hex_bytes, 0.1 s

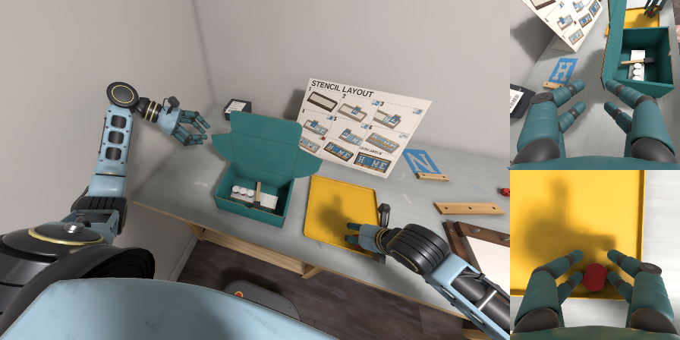R 328 541 176, 12 91 41, 96 0 -27, 32, tips 19 -23 131, 19 25 131, -19 27 131, -19 -27 131. L -178 370 457, 79 61 10, -5 22 -97, 27, tips 19 22 131, 19 -22 131, -19 -22 131, -19 22 131. Base. Camera 568, 0 78 63, 100 0 0

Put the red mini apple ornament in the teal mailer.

800800800800800800CA380080D7F98007E77F9800800800800800800800800800800800800C0E800800800800800800800800800800800800800800800
